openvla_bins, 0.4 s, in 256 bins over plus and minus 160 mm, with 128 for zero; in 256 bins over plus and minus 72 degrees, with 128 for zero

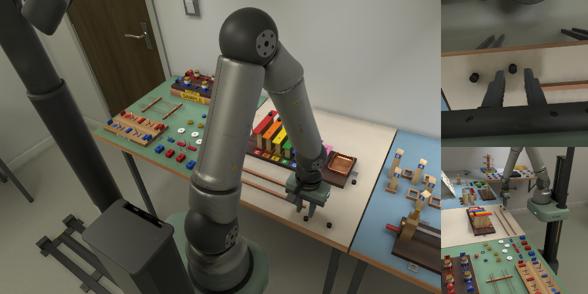R 251 187 907, 12 75 65, -82 -30 49, 26. Base. Camera 810, -12 -75 -65

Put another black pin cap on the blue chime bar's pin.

130 133 132 128 128 128 60 128 128 128
